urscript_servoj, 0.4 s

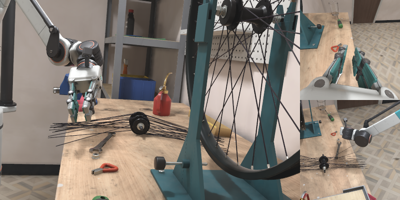R joints -7 29 134 -54 63 -96, 742 -98 112, 54 -66 -52, -83 -53 -18, 23. Torso joints 18. Camera 1303 -673 275, -52 84 -15, 84 54 10
servoj([-0.1184, 0.5013, 2.3337, -0.9455, 1.0963, -1.6707])
rq_move(206)
set_torso([0.018])

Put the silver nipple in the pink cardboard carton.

servoj([-0.1338, 0.5931, 2.3984, -1.0272, 1.0120, -1.8303])
